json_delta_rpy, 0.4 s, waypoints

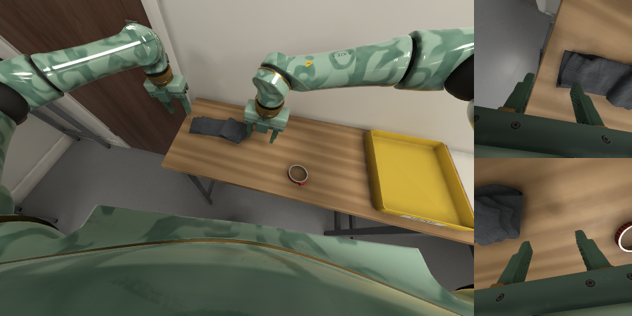R 440 -31 83, 1 1 -100, -19 -98 -1, 64. L 517 260 82, 1 -8 -100, 0 -100 8, 54. Base. Camera 140 8 504, 45 6 -89, 13 -99 0

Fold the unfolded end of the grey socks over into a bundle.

{"right": {"position": {"x": -52.7, "y": -89.8, "z": -4.3}, "rotation": {"roll": 0.1, "pitch": 0.5, "yaw": 0.1}, "grip": 0.73}, "left": {"position": {"x": -0.1, "y": -0.3, "z": 0.1}}, "base": {"forward": 0.0, "left": 0.1, "turn_left": 0.0}}
